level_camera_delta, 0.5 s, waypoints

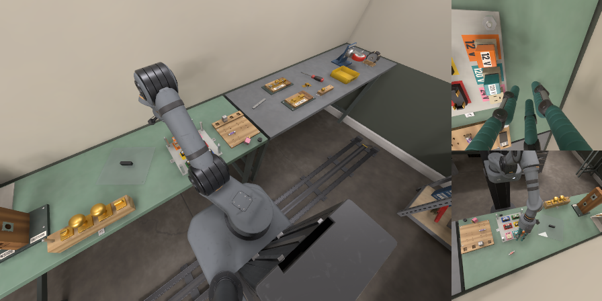R -270 662 646, 9 91 40, -97 -1 24, 29. Base. Camera 753, 0 82 57, 100 0 0

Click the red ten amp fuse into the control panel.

R503507537518594529500 B500501500
